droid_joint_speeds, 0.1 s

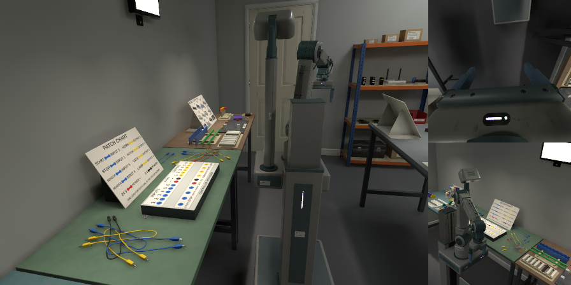R joints -12 -5 -36 111 -3 73 -23, 379 -159 344, 0 0 -100, 0 100 0, 110. Torso joints 520. Base. Camera -1278 180 639, 93 19 -32, 18 -98 -5

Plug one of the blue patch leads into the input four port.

[0.00, -0.02, 0.00, 0.01, -0.01, 0.00, 0.01, 0.00, 0.000, 0.261, 0.000, 0.01]
